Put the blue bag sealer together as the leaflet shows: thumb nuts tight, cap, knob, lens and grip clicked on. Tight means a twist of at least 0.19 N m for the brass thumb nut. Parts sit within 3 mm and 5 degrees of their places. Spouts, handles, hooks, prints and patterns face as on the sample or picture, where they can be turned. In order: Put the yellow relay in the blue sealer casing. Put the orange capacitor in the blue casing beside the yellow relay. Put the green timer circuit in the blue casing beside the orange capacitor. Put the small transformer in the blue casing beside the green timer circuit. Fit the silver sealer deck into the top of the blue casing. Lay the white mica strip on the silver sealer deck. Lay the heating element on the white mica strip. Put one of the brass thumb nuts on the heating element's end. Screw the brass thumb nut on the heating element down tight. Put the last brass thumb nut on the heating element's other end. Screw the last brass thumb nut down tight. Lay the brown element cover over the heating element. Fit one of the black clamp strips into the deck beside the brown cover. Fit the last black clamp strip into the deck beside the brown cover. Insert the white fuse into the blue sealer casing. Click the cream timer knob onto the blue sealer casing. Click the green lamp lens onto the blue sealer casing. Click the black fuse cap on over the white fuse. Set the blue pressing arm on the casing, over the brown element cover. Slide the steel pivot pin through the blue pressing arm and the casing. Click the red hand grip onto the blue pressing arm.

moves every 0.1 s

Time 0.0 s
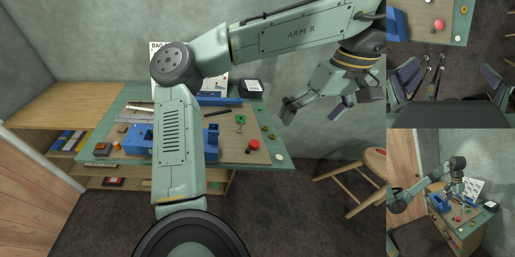C547 R575569322500600500600500502120e491540329

hold
B505498500
B516493500
B528489500
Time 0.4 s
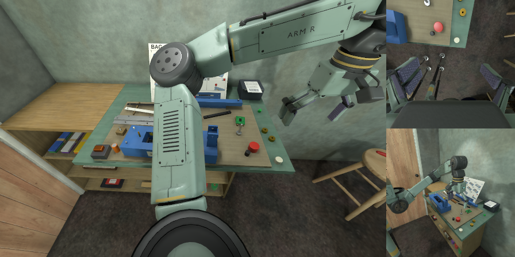C547 R575569322500600500600500502120e491540328

B532487500
B525490500
hold
hold
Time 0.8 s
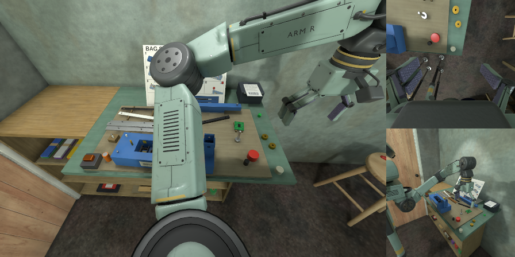C547 R575569322500600500600500502120e491540329

hold
hold
hold
hold
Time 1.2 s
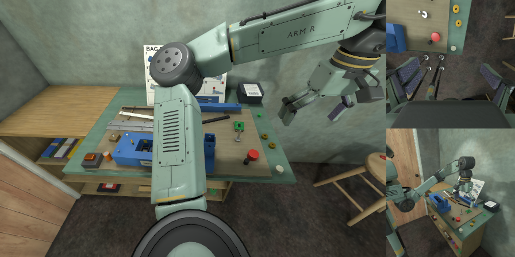C547 R575569322500600500600500502120e491540329

R490501503500501500460
R479504507500503500460
R464506512500505500460
R451508516500506500460e451508493
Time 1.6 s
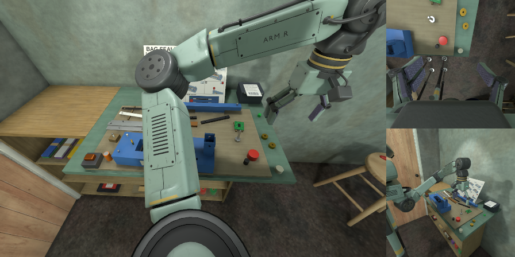C547 R564571326501600500600499496105e482543330

R443509518500507500460e442503484
R439509519500507501460e440499476
R440509519499507501460e445504475
R439510519499508501460e447504471
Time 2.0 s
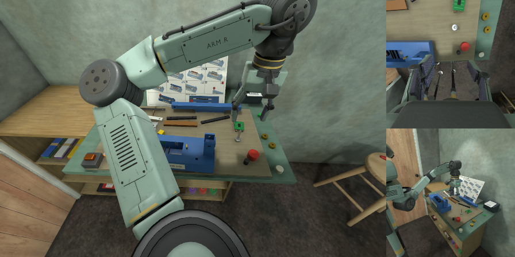C547 R538575335501600500599499485069e457545321

R439510519500508500463e450503467
R440510519500507501500e456502465
R441512519500507501500e462505466
R440514520500508501500e465506466
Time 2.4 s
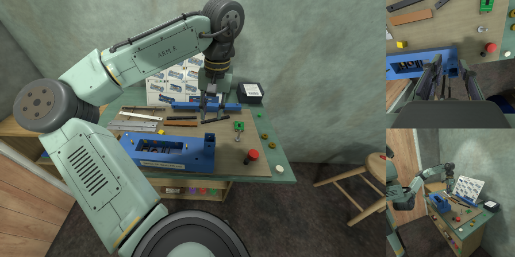C547 R512580344501600500597499474036e437547307

R442518519500507501500e470502465
R442523518500507501500e473506467
R445526518501507500500e477516474
R447530518501507500500e481510474
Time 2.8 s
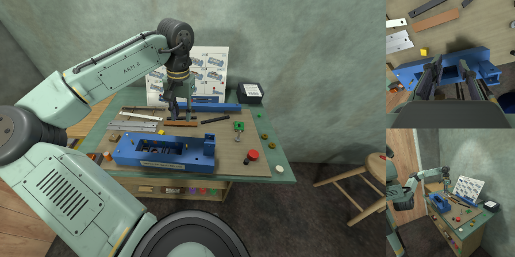C547 R487591352501600500593499464036e424551293

R450532517500506501500e485509478
R455531514500506501500e488515485
R466530511
R480525507501502501500
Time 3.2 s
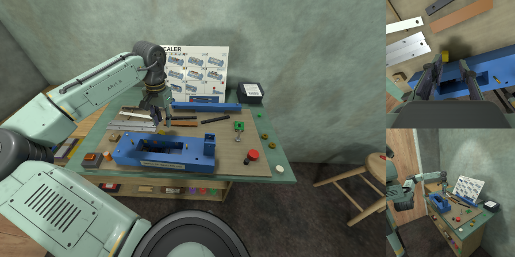C547 R470604358501600499591499458036e418557286

R492517503501502501500
R498511501
R500505501
hold
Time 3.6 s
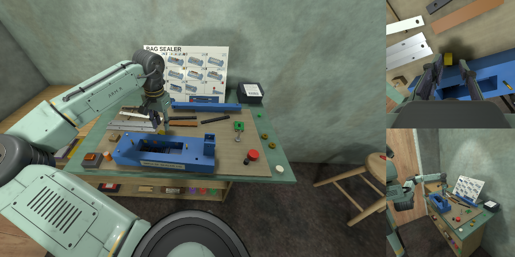C547 R468608358500600500590500456036e417561285

hold
hold
R500496500500505500500
R499492500500511500500
R498493500500520500500e500499500
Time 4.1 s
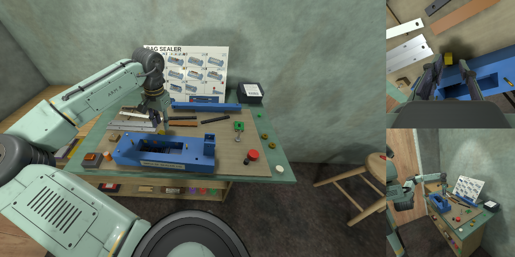C547 R468606358500600500586500449036e417561285

R498495500500528500500e500502501
R497497500500533500500e500494497
R497498500500536500500e500490495
R496497499500537500500
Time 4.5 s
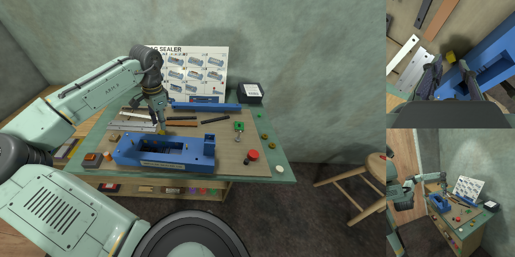C547 R467605359500600500553500415036e417559284

R496497499500537500500e499506500
R497498500500538500500e500499499
R497498500500537500500e501490497
R497497500500535500500
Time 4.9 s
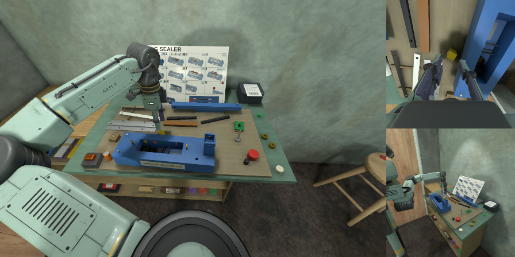C547 R465604358500600500500500400036e417558283

R497498500500533500500e500503501
R498503500500526500500
R498506500500519500500
R499508500500511500500
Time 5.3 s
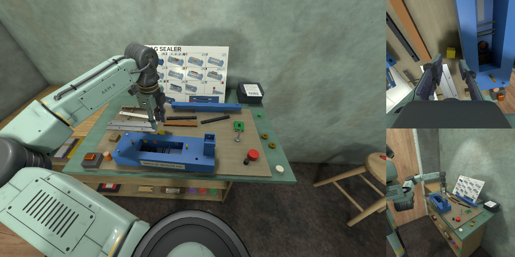C547 R464604358500600500461500408036e416561284

R499508500
R500505500
R500502500500500500500
hold
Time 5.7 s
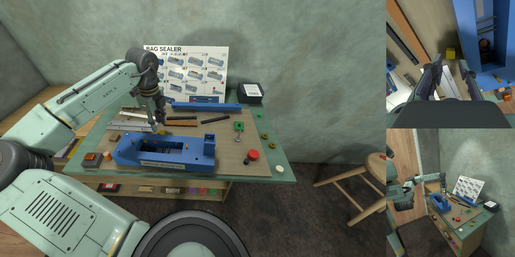C547 R464607358500600500457500410036e416562284

hold
R500507500
R500515500e499503499
R500519500e499506500
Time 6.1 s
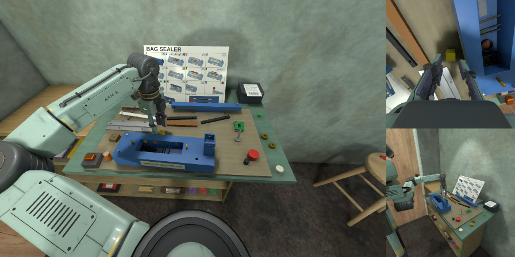C547 R464611358500600500457500410036e416564283

R500518500e499507500
R500514500e499507500
R500509500
R500504500
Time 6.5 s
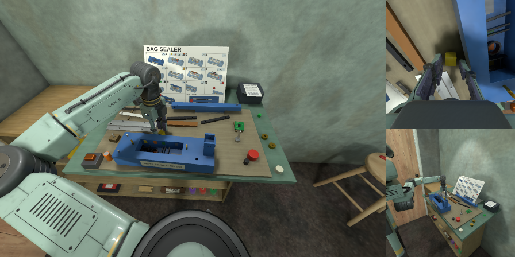C547 R464616358500600500457500410036e415567283

hold
hold
R500499500500501500481
hold
R500500500
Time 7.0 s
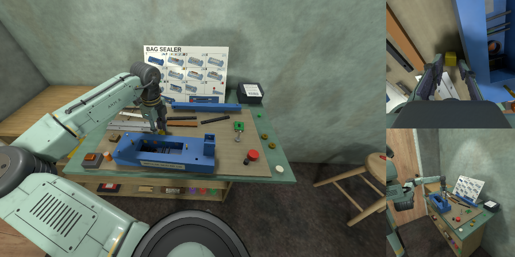C547 R464616358500600500456500410032e415567283

hold
hold
hold
hold
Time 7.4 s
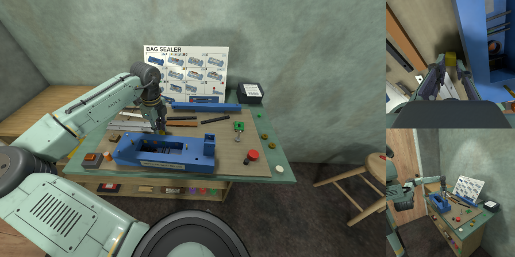C547 R464616358500600500456500410023e415567283

R500500500500500501493
R500500500500500501504
hold
hold
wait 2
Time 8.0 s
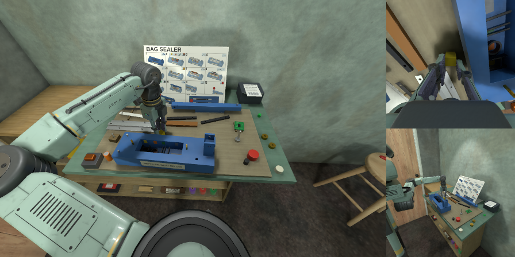C547 R464616358500600500456500410022e415567283

R500490500500499500500
R500479499500496500500
R499470497500488500500
R498467495500479500500e502478494
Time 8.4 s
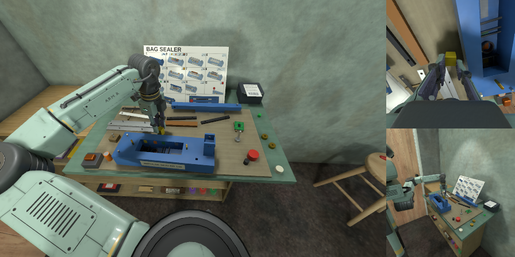C547 R464609358499600500464500407022e416563283

R497471493500470499500e502477492
R497477492500464499500e502478490
R496484492499462500500e501482489
R496489491499462500500e501484489
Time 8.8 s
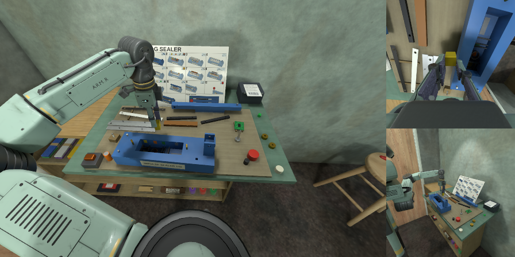C547 R462598355500600500513500401022e416553279

R496493491500462500500e500486487
R497496491500462500500e500487487
R497499491500462500500e500489487
R496501492500462500500e501487487
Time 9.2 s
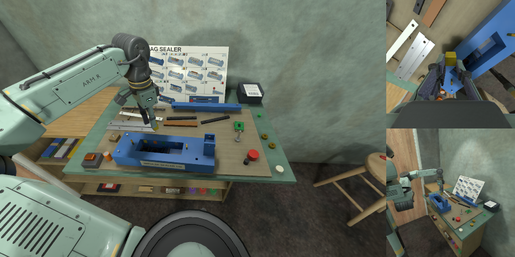C547 R461596351500600500565500424022e416548273

R496502492500462500500
R496501492500462500500e497501491
R496501491500461500500e496504491
R496501491500462500500e499496489
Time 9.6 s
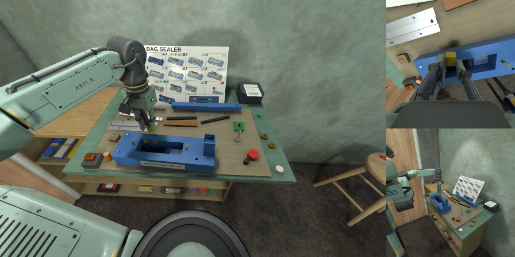C547 R459597347500600500596500472022e416546268

R497501491500462500500e498500490
R497501491500462500500e497504491
R496502491500461500500e499497489
R496501492500461500500e499498490
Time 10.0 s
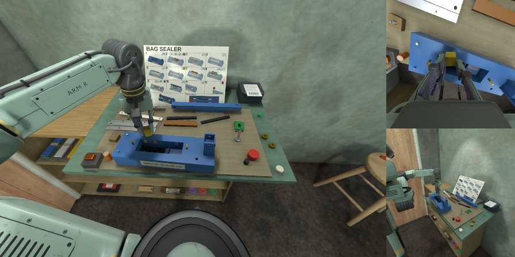C547 R457597343500600500596500529022e415545264

R497501492500462500500e497503491
R496502491500462500500
R496501491500462499500e498502491
R497501491500462499500e497505491
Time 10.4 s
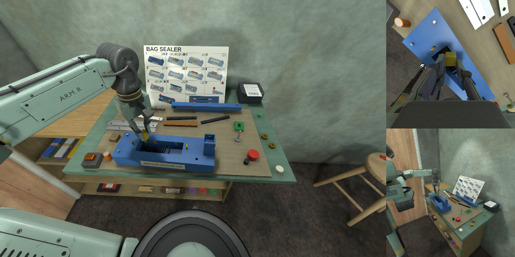C547 R456598339500600500564500577022e414546260

R497504492500464500500e500497490
R497507492499466500500e499500491
R497513494500473500500e495512495
R498518497500483500500e495514498
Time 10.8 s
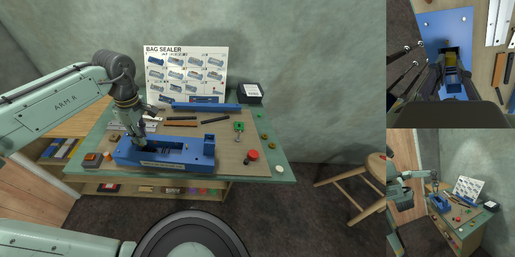C547 R454601336500600500520500598022e413548256

R499516498500491500500e498508500
R500511499
R500505500
hold
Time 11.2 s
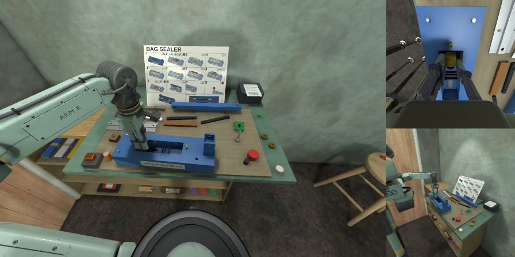C547 R454606336500600500512500599022e412551256

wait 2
R500500500
R500501500
R500503500
R500505500
R500506500
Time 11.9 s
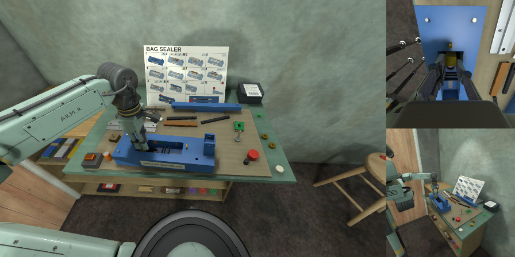C547 R454608336500600500512500599022e412551256

R500506500
R500505500
R500505500
R500505500
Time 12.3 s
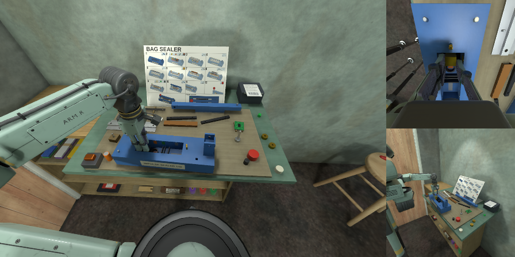C547 R454610336500600500512500599022e411553256

R500505500
R500505500
R500505500
R500504500
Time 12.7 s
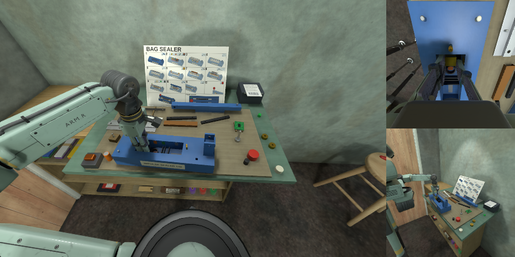C547 R454612336501600500512500599022e411554256

R500503500
hold
hold
R500500500500500500510
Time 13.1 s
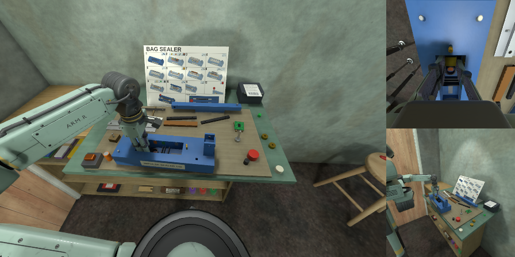C547 R454613336500600500512500599022e411554256

R500500500500500500503
R500498500
R500491500
R499482499
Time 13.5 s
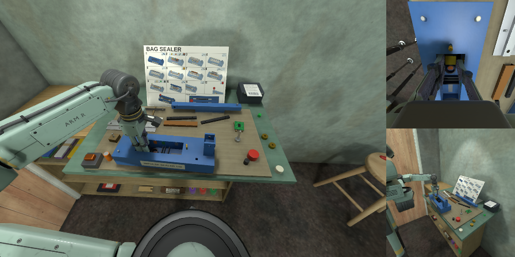C547 R454610336500600500512500599026e411553256

R495470499500499500500e505484496
R489463498500497500509
R477470496500493500500
R465483495499490500500
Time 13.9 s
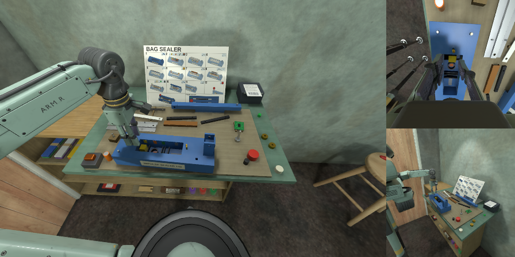C547 R447597335500600501505499600035e412548252

R454497493499487500500
R448509492500485500500e498507478
R449518491500486501500e498508480
R456521493500488501500e498509485
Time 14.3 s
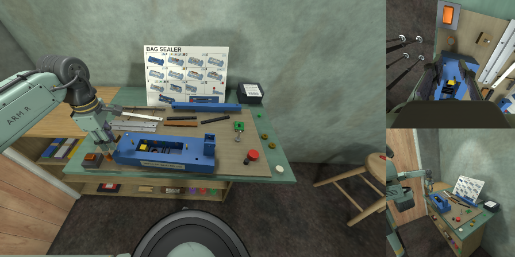C547 R426602332500600500485500599035e412551244

R468522495500491501500
R482521497500495501500
R493515499
R498509500500499500500
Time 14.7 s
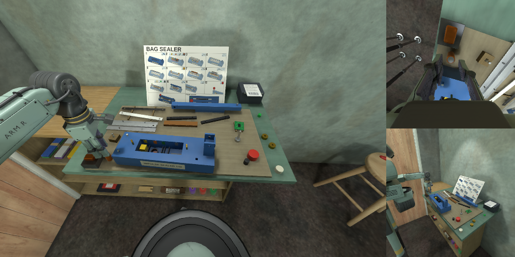C547 R419609331500600500478500598035e410555241

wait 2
R500500500
hold
R500501500
R500505500
